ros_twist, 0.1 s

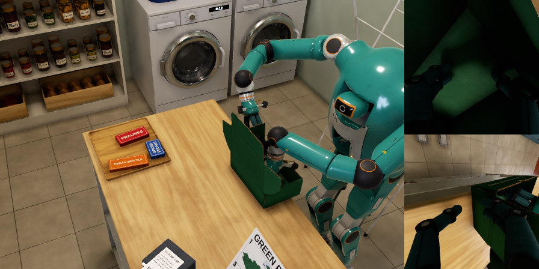R 429 -166 917, 4 58 -81, -2 81 58, 36, tips 0 -26 145, 12 25 147, -12 29 146. L 477 47 869, 0 -1 -100, 70 71 -1, 73, tips 0 46 146, 12 -44 146, -12 -45 146. Base. Camera 1157 926 2044, -32 -69 -65, -91 41 0

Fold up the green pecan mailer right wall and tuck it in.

right_twist: {linear: {x: 0.013, y: 0.055, z: 0.170}, angular: {x: -0.55, y: 0.10, z: 0.00}}
right_gripper: {position: 0.048}
right_thumb: {thumb_x: 0.000, thumb_y: -0.013, thumb_z: 0.000}
right_index: {index_x: 0.000, index_y: 0.017, index_z: 0.000}
right_middle: {middle_x: 0.000, middle_y: 0.020, middle_z: 0.000}
left_twist: {linear: {x: 0.000, y: 0.000, z: 0.000}, angular: {x: 0.00, y: 0.00, z: 0.00}}
left_gripper: {position: 0.076}
left_thumb: {thumb_x: 0.000, thumb_y: 0.000, thumb_z: 0.000}
left_index: {index_x: 0.000, index_y: -0.010, index_z: 0.006}
left_middle: {middle_x: 0.000, middle_y: 0.000, middle_z: 0.000}
cmd_vel: {linear: {x: 0.000, y: 0.000}, angular: {z: 0.00}}
